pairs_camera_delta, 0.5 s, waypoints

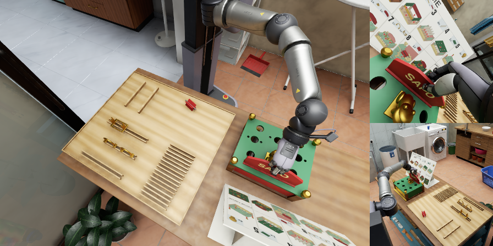R 288 140 582, 1 51 86, -51 74 -43, 3, tips 13 31 104, 21 46 106, 5 47 105, -9 36 47. Base. Camera 748, -3 -48 -88

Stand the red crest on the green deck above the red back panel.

position x=+0 y=+1 z=+1 rotation rx=+0.1 ry=+0.0 rz=+0.0 grip=+15 thumb thumb_x=+0 thumb_y=-8 thumb_z=+0 index index_x=+1 index_y=+10 index_z=+0 middle middle_x=+0 middle_y=+8 middle_z=+0 ring ring_x=+0 ring_y=-1 ring_z=+4 | base forward=+0 left=+0 turn_left=+0.0
